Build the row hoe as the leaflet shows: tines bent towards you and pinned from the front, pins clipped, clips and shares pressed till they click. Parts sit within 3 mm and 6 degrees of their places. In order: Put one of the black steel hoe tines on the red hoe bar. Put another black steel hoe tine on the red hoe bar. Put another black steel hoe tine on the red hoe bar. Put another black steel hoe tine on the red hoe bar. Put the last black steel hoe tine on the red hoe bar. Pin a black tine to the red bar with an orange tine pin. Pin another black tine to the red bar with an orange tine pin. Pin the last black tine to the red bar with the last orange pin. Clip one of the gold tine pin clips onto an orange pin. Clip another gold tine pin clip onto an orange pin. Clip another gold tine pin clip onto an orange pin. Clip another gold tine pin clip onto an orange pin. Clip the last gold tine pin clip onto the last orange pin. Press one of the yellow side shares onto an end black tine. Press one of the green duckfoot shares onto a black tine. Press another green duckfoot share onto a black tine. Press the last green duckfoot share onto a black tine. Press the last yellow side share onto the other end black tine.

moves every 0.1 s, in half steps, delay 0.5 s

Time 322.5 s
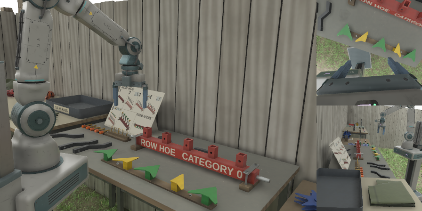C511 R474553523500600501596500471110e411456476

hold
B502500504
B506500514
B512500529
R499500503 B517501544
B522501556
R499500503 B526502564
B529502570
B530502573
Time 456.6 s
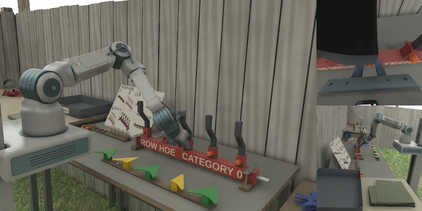C511 R534605554547571553576500434032e457505564

R426486549e431472534
R421488563e418470537
R421490570
R419494570
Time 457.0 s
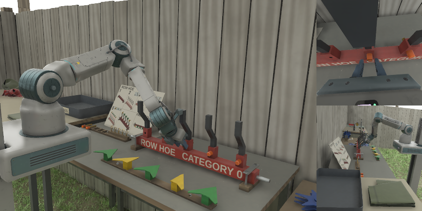C511 R530603551547571553575500434032e456503564

R419496570e409476525
R421496570e406482522
R421498570499500498500
R421500570
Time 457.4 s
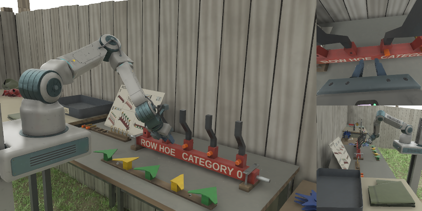C511 R514600560547571553575500434032e442497571

R421504570e409488508
R421504570e410494504
R421506570e413496500
R421508570e416498497
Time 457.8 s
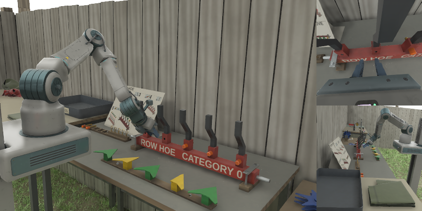C511 R497599575546571554575500434032e422491576

R421510570500500500503e417502494
R421512570e418506492
R421512570
R421512570
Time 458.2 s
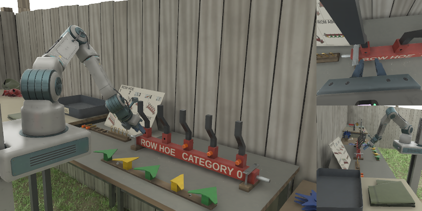C511 R479599591547570553575500434032e402488578

R421512570
R421510570
R421510570e428526484
R421510570e430532483
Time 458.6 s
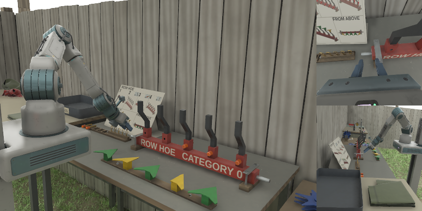C511 R462601606547570553575500434035e384488577

R422510571e439532484
R424508571e445532484
R421508570e448536485
R421508570501500497500e450540485
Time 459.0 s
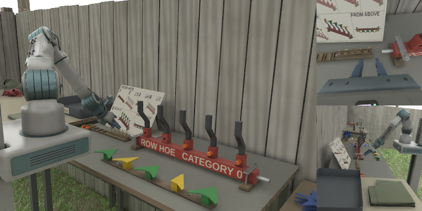C511 R444604621547571553575500434035e369491574

R421508570e455546487
R421508570
R422506571
R421508570
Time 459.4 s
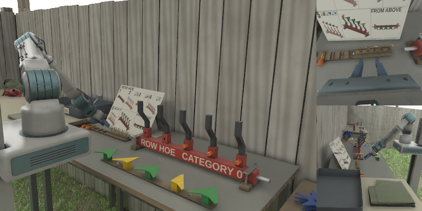C511 R427606637547571553575500434035e355498570

R421508570e485554501
R429510569e498552507
R441516565e507558512
R463524550e512558515
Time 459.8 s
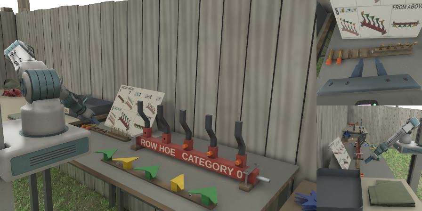C511 R409608652547570553575499434035e345507567

R486528533
R502522516
R505512507
R503504501
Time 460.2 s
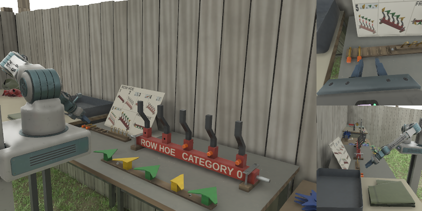C511 R392610667547570553575499434035e341520567

R502502499
R500502500
hold
hold
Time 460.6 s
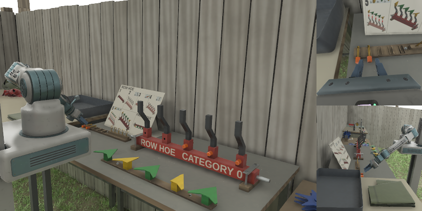C511 R387615675547570553575499434035e344530569

R509516507501502502500
R514534514
R516542515
R511534513
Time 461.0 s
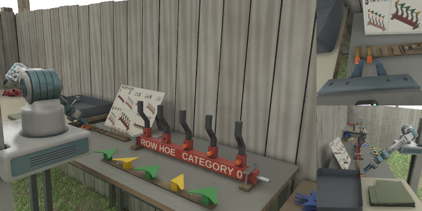C511 R387616675547570553575499434035e344530570

R509518507
hold
hold
hold
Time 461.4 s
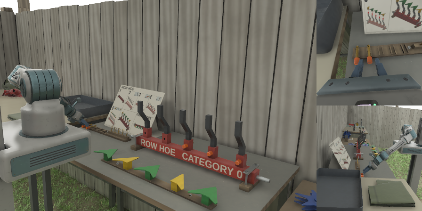C511 R389620677547570553575500433035e347534571

R500500500500500500465
hold
hold
hold
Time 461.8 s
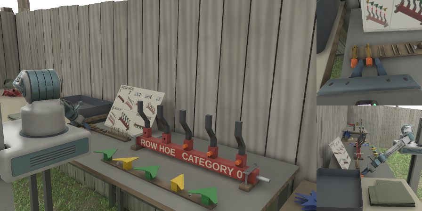C511 R391624679547570553575500434035e350539573

R500496500
R502480499
R506464493
R521458475
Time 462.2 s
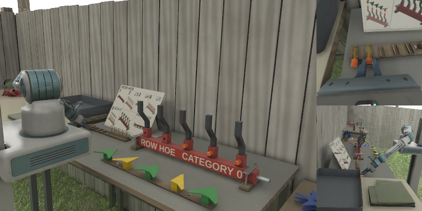C511 R391624679547570553575500434016e350539573

R536460453
R550466434
R558474421
R563476417
R565476416
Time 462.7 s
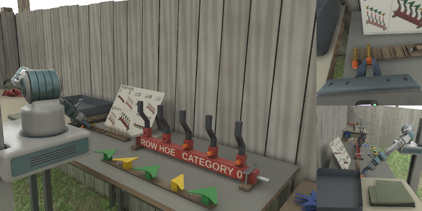C511 R392619677547570553575500434016e349535572

R565478416
R565478416
R563478417
R565478416
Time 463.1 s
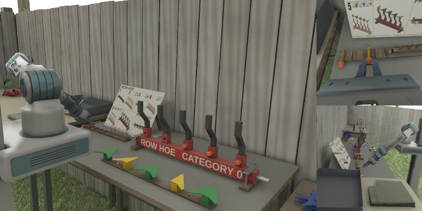C511 R403613663547570554575501434016e345519570

R566480418
R566480418
R564482419e541462506
R566482418e546468509
